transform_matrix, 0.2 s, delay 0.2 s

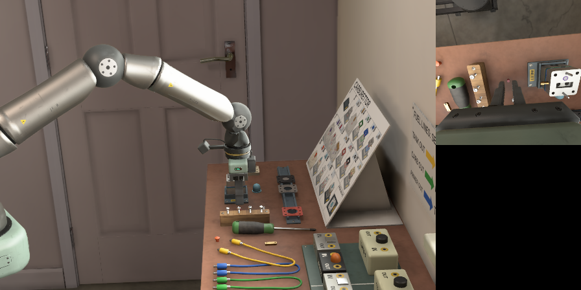R 684 -136 40, 0 0 -100, 57 82 0, 16. Base. Camera -308 -1557 845, 51 78 -35, 82 -56 -5
matrix: -0.819 0.573 -0.002 0.684 0.573 0.819 0.001 -0.136 0.002 -0.001 -1.000 0.040; gripper: 0.016
base: 0.000 0.000 0.000

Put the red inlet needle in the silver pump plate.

matrix: -0.819 0.573 -0.002 0.685 0.573 0.819 0.001 -0.137 0.002 -0.001 -1.000 0.023
